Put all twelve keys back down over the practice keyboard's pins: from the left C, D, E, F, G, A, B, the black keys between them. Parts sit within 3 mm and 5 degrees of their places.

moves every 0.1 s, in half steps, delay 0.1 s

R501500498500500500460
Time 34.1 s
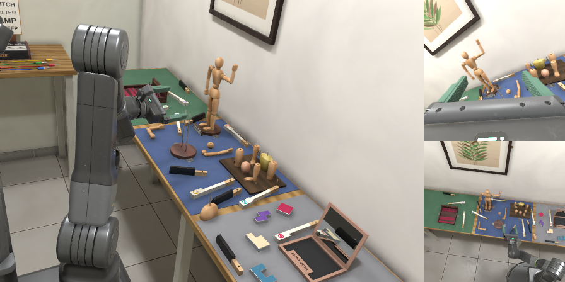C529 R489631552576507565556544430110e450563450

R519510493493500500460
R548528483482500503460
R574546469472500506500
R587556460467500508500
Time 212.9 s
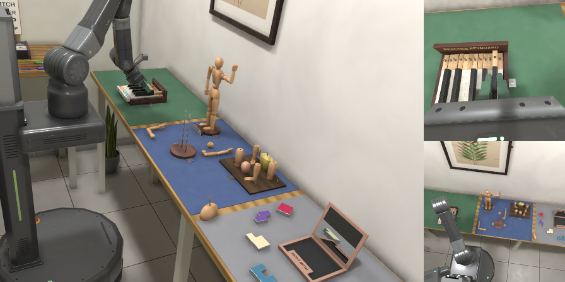C529 R450684693554576536553502415010e426550657

R498510499498500503500
R498510499
hold
R499500497
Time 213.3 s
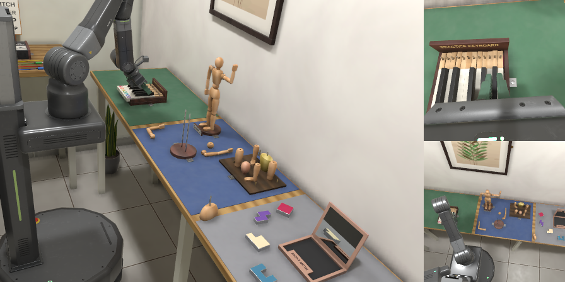C529 R450687693553578535553502415010e426551658

hold
hold
R499498497502500501510
R499498497502500501506
R499500497500500500500
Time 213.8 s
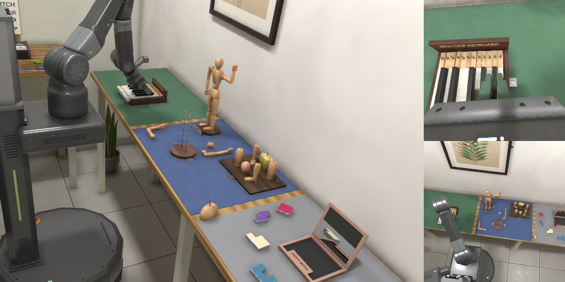C529 R450687693552578535553503415010e427551658

hold
hold
hold
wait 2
R498480499
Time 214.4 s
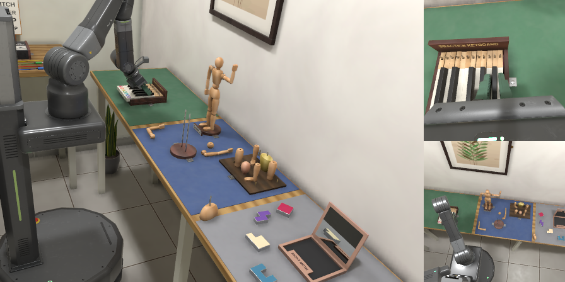C529 R450687693552578535553503415016e427551658

R497462498
R485450490
R471448482500500500540
R450442471500500500540
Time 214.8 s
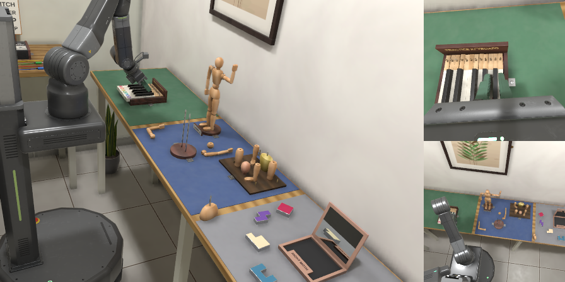C529 R448679692552578535553503415016e420543651

R435438464500500500540
R432448462500500500532
R443464467
R468482480
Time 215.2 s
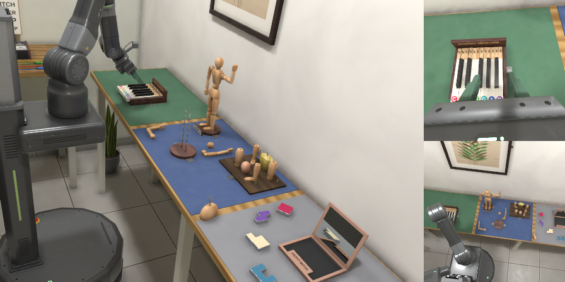C529 R435668685552578535553503415060e406533642

R488494493
hold
hold
hold
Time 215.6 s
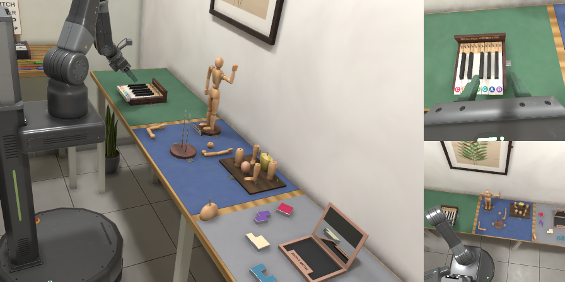C529 R432667684552578535553503415060e405533641

R501500498
hold
hold
hold
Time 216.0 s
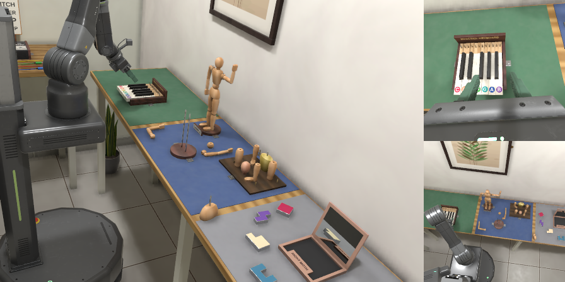C529 R432667684552578535553502415060e405533642

hold
hold
hold
hold
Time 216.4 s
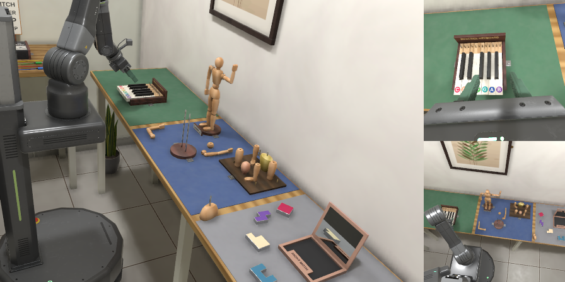C529 R432667684552578535553502415060e405533642

done
